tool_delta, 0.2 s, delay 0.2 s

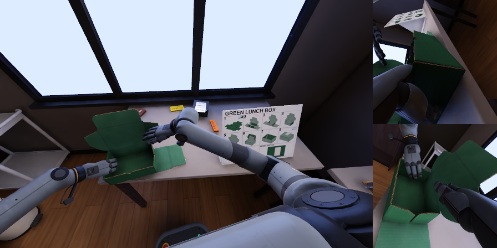R -115 513 362, -8 100 2, -97 -9 24, 28, tips 58 103 74, 33 142 96, 6 153 101, -22 144 97. L -394 623 292, -8 80 59, -96 10 -26, 5, tips 13 -36 122, 24 -57 124, 6 -58 124, -14 -60 120. Base. Head -14 46. Camera 1428, 0 72 70, 100 0 0

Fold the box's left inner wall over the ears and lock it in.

R498503503501500500499t500500500i500500500m500500500r500500501 L495501503503498503495t506476490i499511495m500506497r500500500 B500500500
